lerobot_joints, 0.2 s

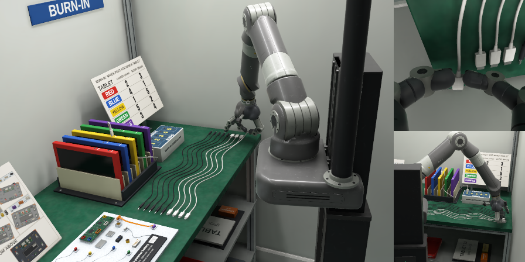R joints 67 46 -7 100 -1 21 -55, 244 -610 43, 3 -28 -96, 91 -39 15, 8, tips 0 -17 158, 30 99 174, 0 14 160, -30 100 174. Torso joints 785. Base. Camera 108 1139 854, 19 -89 -41, -98 -18 -6
{"j1.pos": 66.8, "j2.pos": 46.1, "j3.pos": -6.6, "j4.pos": 99.9, "j5.pos": -1.1, "j6.pos": 21.0, "j7.pos": -55.3, "grip.pos": 5, "thumb_x.pos": 0.0, "thumb_y.pos": -17.5, "thumb_z.pos": 158.2, "index_x.pos": 30.3, "index_y.pos": 98.9, "index_z.pos": 174.4, "middle_x.pos": 0.0, "middle_y.pos": 14.1, "middle_z.pos": 160.1, "ring_x.pos": -30.3, "ring_y.pos": 100.0, "ring_z.pos": 174.3, "t1.pos": 784.7, "forward.pos": 0.0, "left.pos": 0.0, "turn_left.pos": 0.0}

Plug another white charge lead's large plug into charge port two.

{"j1.pos": 66.7, "j2.pos": 41.4, "j3.pos": -7.1, "j4.pos": 100.7, "j5.pos": -2.7, "j6.pos": 25.5, "j7.pos": -56.7, "grip.pos": 0, "thumb_x.pos": 0.0, "thumb_y.pos": -3.5, "thumb_z.pos": 150.2, "index_x.pos": 30.3, "index_y.pos": 94.9, "index_z.pos": 176.4, "middle_x.pos": 0.0, "middle_y.pos": -7.9, "middle_z.pos": 147.1, "ring_x.pos": -30.3, "ring_y.pos": 98.0, "ring_z.pos": 175.3, "t1.pos": 784.9, "forward.pos": 0.1, "left.pos": 0.0, "turn_left.pos": 0.0}
